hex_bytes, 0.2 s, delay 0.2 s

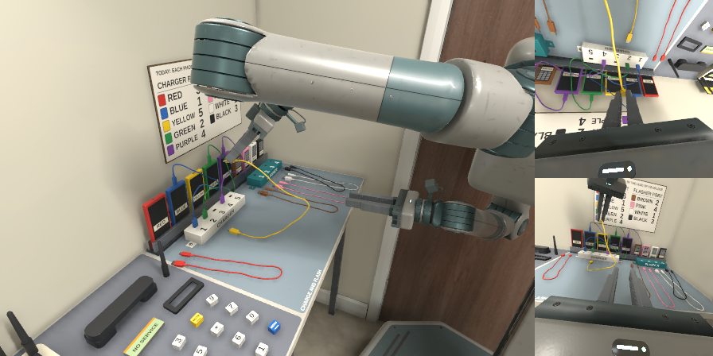R 238 457 736, -86 10 50, 50 -1 87, 26. L -106 334 775, -65 75 6, -9 0 -100, 11. Base. Camera 569, -1 46 89, 100 1 0

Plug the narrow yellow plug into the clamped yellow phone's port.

800800800800800800CCD7A17AF84965A8A85C2FFF800800800
